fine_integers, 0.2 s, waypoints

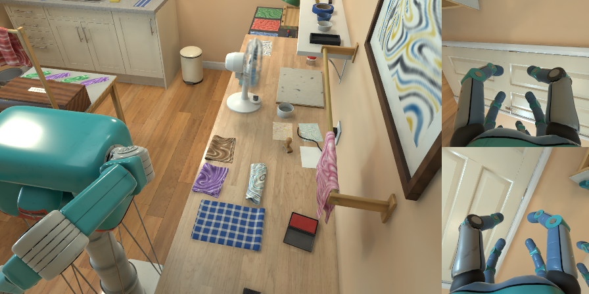R 549 -77 1214, 95 1 -31, 10 94 34, 54, tips 0 -34 123, 34 0 123, 0 34 123, -33 0 123. L 550 72 1217, 95 0 -30, 21 71 67, 54, tips 0 34 123, 34 0 123, 0 -34 123, -34 0 123. Base. Camera 560 617 2011, -71 -14 -69, -19 98 -1
54890,-7663,121357,3357,18647,2520,5383,0,-3355,12319,3391,0,12321,0,3369,12335,-3347,0,12316,55028,7215,121734,7295,17716,5338,5368,0,3351,12320,3356,0,12335,0,-3357,12332,-3364,0,12308,0,0,0

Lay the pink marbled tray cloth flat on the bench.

54878,-7625,121323,3367,18655,2490,5401,0,-3360,12317,3327,0,12313,0,3335,12327,-3356,0,12310,54940,7277,121734,7248,17766,5362,5370,0,3359,12318,3364,0,12329,0,-3365,12327,-3372,0,12302,-37,11,-19
